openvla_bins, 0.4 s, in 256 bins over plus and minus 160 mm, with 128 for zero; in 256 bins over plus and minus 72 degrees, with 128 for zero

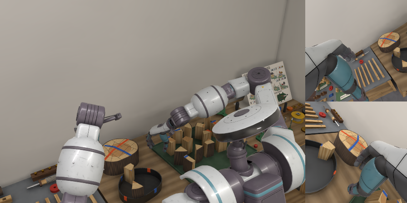R 28 249 1891, 1 85 52, -89 -24 40, 58, tips 22 18 153, 30 97 154, 6 97 154. L -244 181 1353, 1 86 52, 52 44 -74, 119, tips 21 14 152, 30 -130 154, 6 -130 154. Base. Camera 1368, -1 -86 -52

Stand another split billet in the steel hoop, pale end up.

181 116 151 129 173 157 125 128 128 128 128 128 128 128 128 128 128 128 128 128 128 128 255 128 128 128 128 128 128 128 128 128 128 128 128
